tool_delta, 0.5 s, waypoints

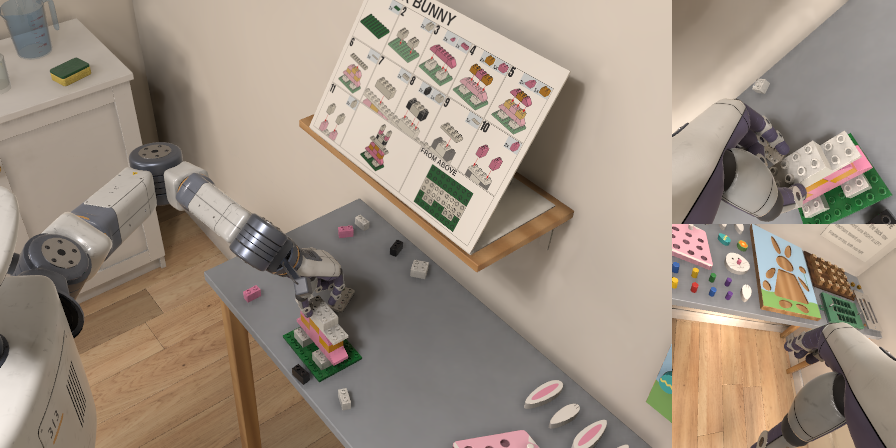R -27 917 373, 0 100 0, 100 0 6, 96, tips 15 -12 123, 21 106 124, 4 106 125, -13 107 122, -28 104 102. L -29 1026 939, 0 100 0, -83 0 -56, 22, tips 15 -20 124, 15 -70 126, 6 -45 63, -10 -43 56, -22 -41 51. Base. Camera 1944, 0 66 75, 100 0 0

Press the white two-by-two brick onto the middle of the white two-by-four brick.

R500500500 L416465492500500480518t500512500i500486500m500501510r500502506l501502506 B500500500
